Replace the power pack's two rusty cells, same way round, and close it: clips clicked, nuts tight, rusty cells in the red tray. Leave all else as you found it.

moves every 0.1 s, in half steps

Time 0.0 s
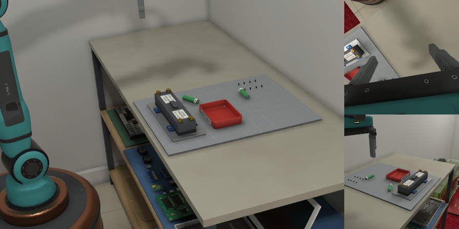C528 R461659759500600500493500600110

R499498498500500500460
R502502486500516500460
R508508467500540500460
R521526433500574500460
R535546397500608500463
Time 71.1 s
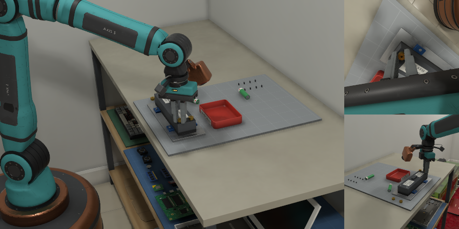C528 R492710640500600500407500537014

R500496503502354499500
R498496501500354500500
R497496502500356500500
R497496502500356500500
R497496502500376500500
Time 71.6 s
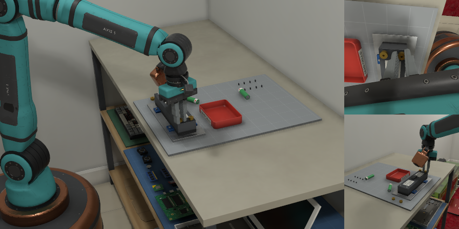C528 R492710640501600500425500433014

R497496502500418500500
hold
R497496502500486500500
hold
hold
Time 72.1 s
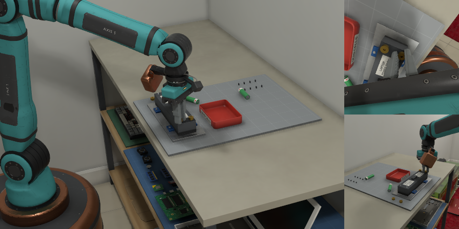C528 R492710640500600500446500416014

hold
R497496502500546500510
R497496502500590500508
R497496502500628500500
R498498501500640500500
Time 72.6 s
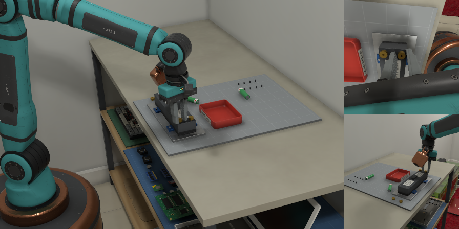C528 R492710641500600500414500449022

R498498501500644500500
R498498501500644500500
R498498501500644500500
R498498501500644500500
R498498501500644500500
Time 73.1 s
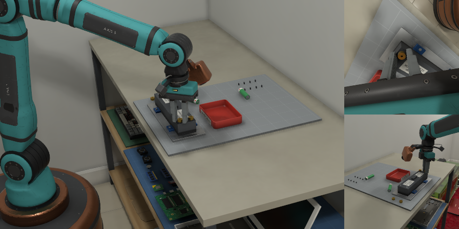C528 R492710641500600500411500546022

R497496502500644500500
R497496502499644498500
R497496502499644498500
R498498501499644498500
R498498501500644500500
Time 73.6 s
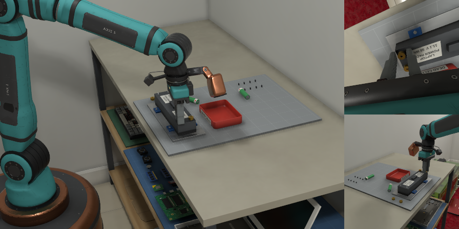C528 R492710641500600500491500600022

R498498501500644500500
R498498501500644500500
R498496501498644501500
R498496501498644501500
R498496501498644501500
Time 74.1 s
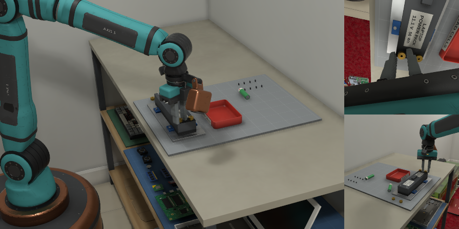C528 R492710641500600500579500561022

R498498501498644501500
R498498501500644500500
R498498501500644500500
R498498501500644500500
R498498501498646501500
